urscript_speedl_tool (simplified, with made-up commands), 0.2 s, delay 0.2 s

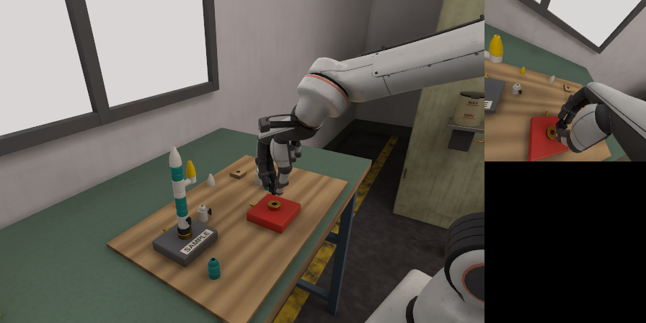R 71 365 629, -1 100 1, -38 -1 92, 21, tips 21 46 176, 33 89 178, 9 88 177, -14 61 80, -32 60 72. Camera 1290, -1 43 90, 100 2 0

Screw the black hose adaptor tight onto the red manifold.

speedl(in_tool([-0.001, -0.005, 0.005, 0.00, -0.02, 0.01]), a=5)
rq_move(244)
set_thumb([0.000, 0.000, 0.000])
set_index([0.000, 0.000, 0.000])
set_middle([0.000, 0.000, 0.000])
set_ring([0.000, 0.000, 0.000])
set_little([0.000, 0.000, 0.000])
